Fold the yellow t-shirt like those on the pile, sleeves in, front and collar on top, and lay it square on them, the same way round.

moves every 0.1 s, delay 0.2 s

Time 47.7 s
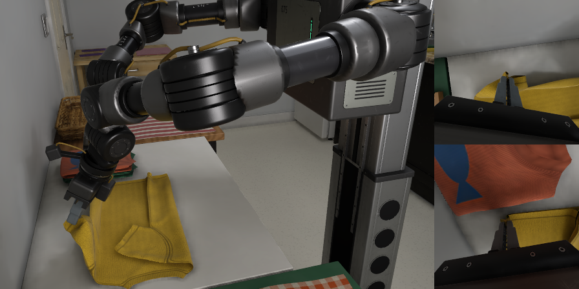C523 R419630504479598494594522526004e451529556 L427614428452588505512501599004e498531380

R508499503498500505500 L529498507501500503500e507498490
R508499503498500505500 L529501507500500503500e506503492
R508500502499500505500 L527504507500500502500e505507494
R507501502499500505500 L526506507500500502500e504508495
R507502502499500504500 L525509506500500503500e503508495
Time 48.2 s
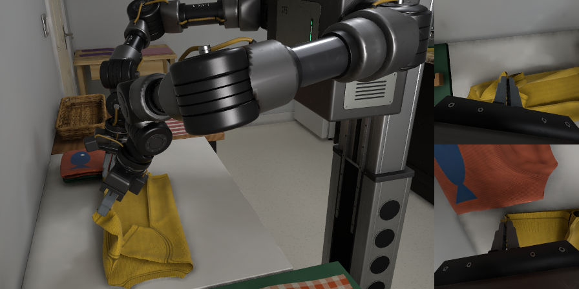C523 R423629505470595492592531525004e452528562 L442612432447585506512501599004e502531374

R507502502498500504500 L524510506501500503500
R507503501498500505500 L522512506501500502500
R505502501499500505500 L520513505500500502500
R504503501499500505500 L518514504500501503500
R504503501499500504500 L515515503
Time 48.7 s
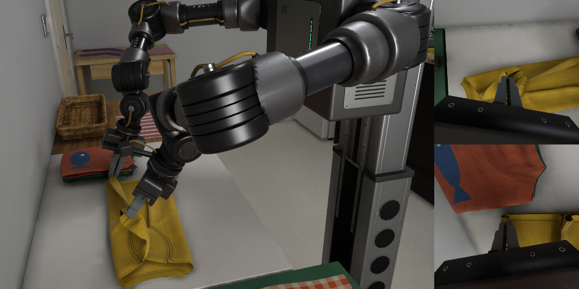C523 R427630506462592489589540524004e452530565 L455616435443582506512500599004e504536372

R504504501499500504500 L513516502500500502500
R503504501499500504500 L511515502500500503500
R502504501499500504500 L508515502
R502503501499500504500 L506515502501500502500e508513497
R501503501499500504500 L505514501501500502500
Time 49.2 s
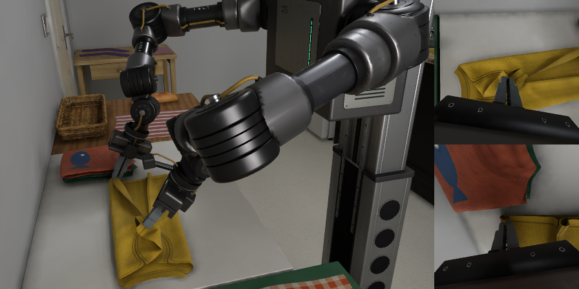C523 R429632506455588488585547523004e452533566 L463624437439579507512501599004e508545370

R501503500499500503500 L504513500500500502500
R501503500499500503500 L503511500500500502500
R500503500 L501509500
L500506500500500501500
R500500500 L500502500
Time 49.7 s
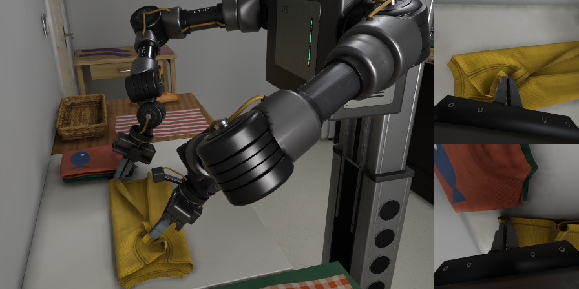C523 R430633507450585487582552522004e453535567 L465631437437577507512501599004e512552369

hold
R500500500500500501500
hold
hold
R499499500e499496498 L497494499
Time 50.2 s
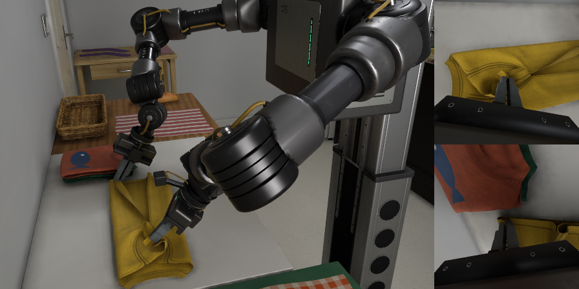C523 R430634507449585486582553522004e453536567 L466633437436577507512501599004e513553368

R498498500 L493488498
R498498499 L491486497
R498499499 L491488497
R497499499 L491491497
R497499500 L490493497
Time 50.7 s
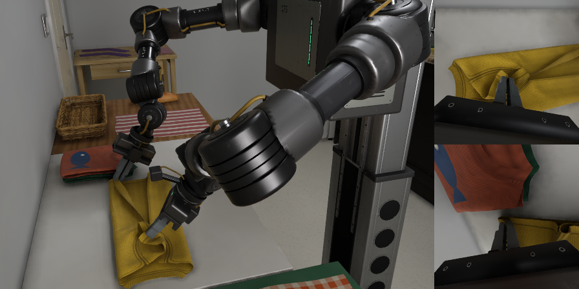C523 R429633507448585486582553522004e453535566 L463629436436577507512501599004e512551368

R497499499 L488496498
R496499499 L487498497
R496499499 L489499497
L491499497e498496500
R499500500 L495500499e498497500
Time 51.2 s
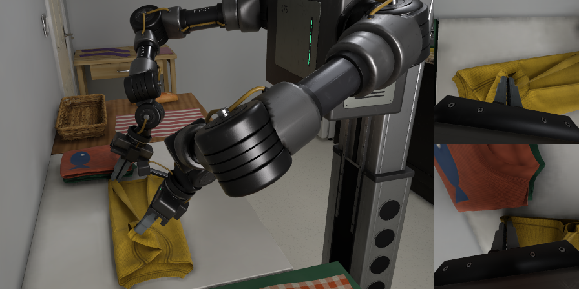C523 R427633506448585486582553522004e453535566 L457626435436577507512501599004e511548368

L498501500
L501504500
L502506500
R501501500 L503508500
L504509501
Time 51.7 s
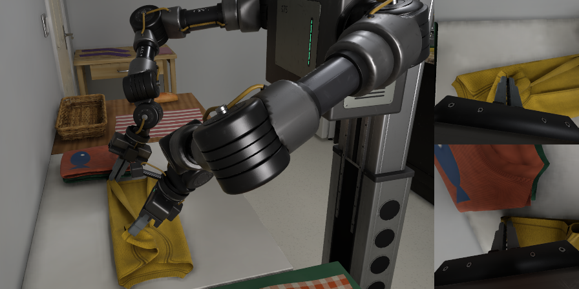C523 R427633506448585486582553522004e453535566 L455627434436577507512501599004e510547368

R502501500 L506511502
R502501500 L507510502
L505507501
hold
hold
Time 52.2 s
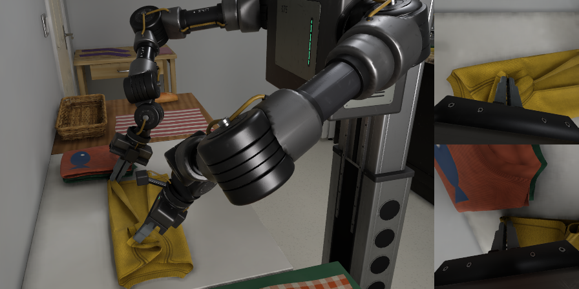C523 R427633506448585486582553522004e453535566 L457632435436577507512501599004e512551368

hold
L498491500500500499500e495491501
L495482499500500498500e491483502
L493479499500500497500
R500500501 L492480499500500497500
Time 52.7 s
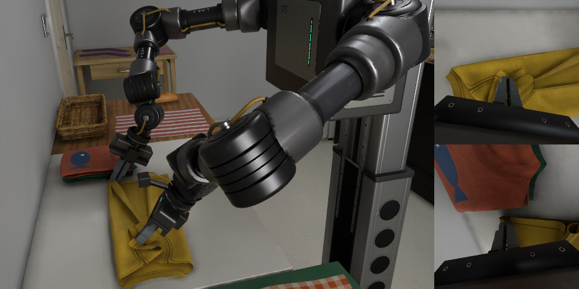C523 R427633506448585486582553522004e453535566 L458631435437577507512501599004e512551368

L490480498500500497500
L488482497500500497500
L487483497500500497500
L486483497500500496500
L484484496499500495500
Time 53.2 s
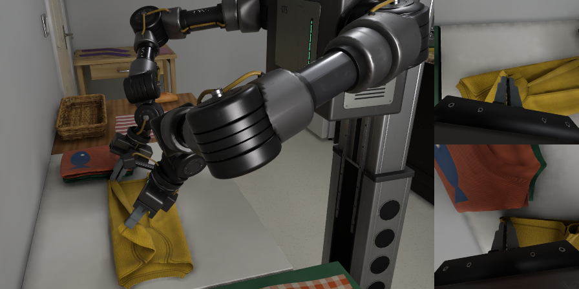C523 R427633506448585486582553522004e453535566 L453621434440580508512500599004e507542370

L481483496499500495500e490478508
L478484495499500495500
L476485494499500495500
L476488494499500494500
L476491494500499495500
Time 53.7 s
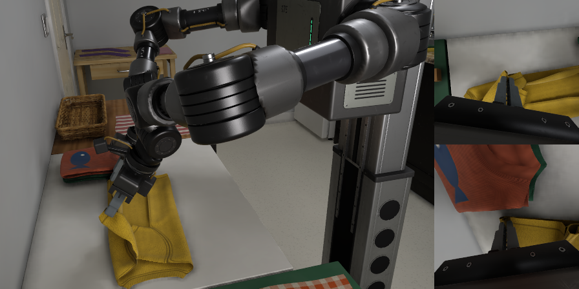C523 R427633506448585486582553522004e453535566 L443612432447585507512500599004e503532373

L479498495500500496500
L480503495499500497500
L481506496499500497500
L483509496500500497500
L487511497500500497500
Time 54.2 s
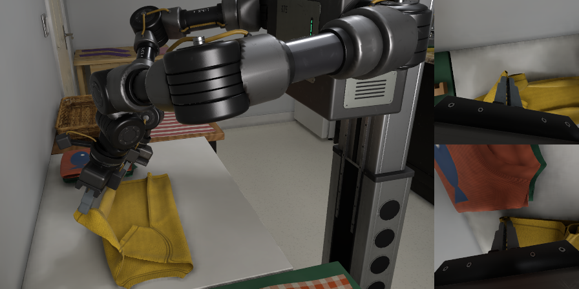C523 R427633506448585486582553522004e453535566 L431609429455589506512500599004e499528379

L491511497499500497500
L497511499499500499500
L501512500500500501500e501504499
L505513500500500502500
L506512501500500502500
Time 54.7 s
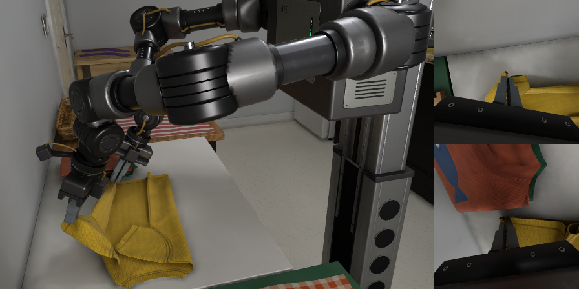C523 R427633506448585486582553522004e453535566 L425615428459591505512500599004e496531385

L507511501
L508510502501500502500
L510507503501500503500
L513505503500500504500
L516504503500500505500
